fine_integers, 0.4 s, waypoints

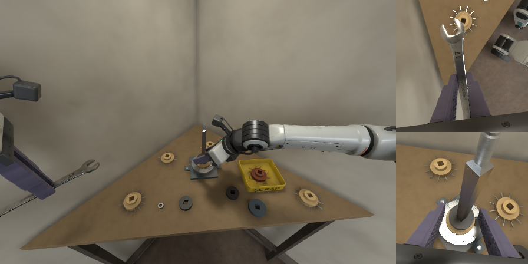R 526 -82 74, 48 41 -78, 65 -76 0, 62. L 359 290 221, 0 0 -100, -80 -60 0, 17. Base. Camera 155 -12 506, 76 -11 -64, -14 -99 0
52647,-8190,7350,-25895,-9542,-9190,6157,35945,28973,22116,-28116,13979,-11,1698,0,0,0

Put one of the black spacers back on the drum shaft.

52311,-8458,9240,-25958,-9410,-9245,6157,35925,28934,22163,-28259,13870,-142,0,-1,0,8
